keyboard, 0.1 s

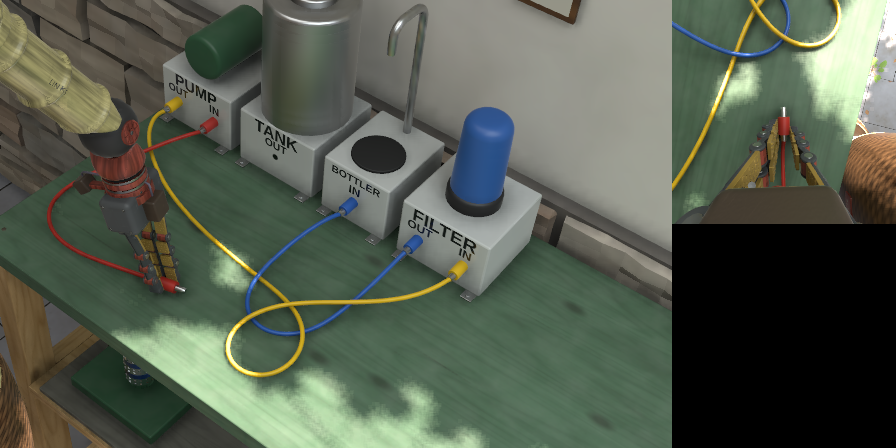R -190 1204 1074, 20 98 -8, -36 0 -93, 18. Camera 1229, 5 71 71, 100 -7 0

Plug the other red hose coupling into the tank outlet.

> x17
